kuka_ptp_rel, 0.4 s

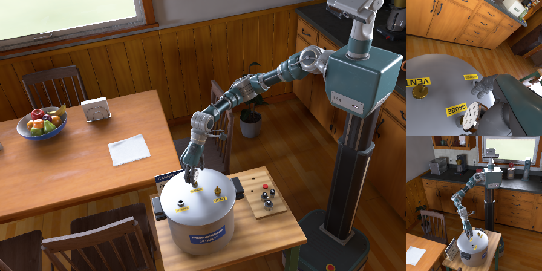R joints 33 51 -29 87 58 -61 -3, 605 -312 1009, 0 -1 -100, 95 31 0, 72, tips 15 4 124, 24 90 125, 6 91 125, -10 40 66, -22 39 59. Torso joints 852. Base. Camera 1223 571 2089, -47 -62 -63, -75 66 -9

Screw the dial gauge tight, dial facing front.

PTP_REL {A1 0.22, A2 0.40, A3 0.38, A4 -1.31, A5 1.19, A6 0.22, A7 -1.71}
GRIP(72.4)
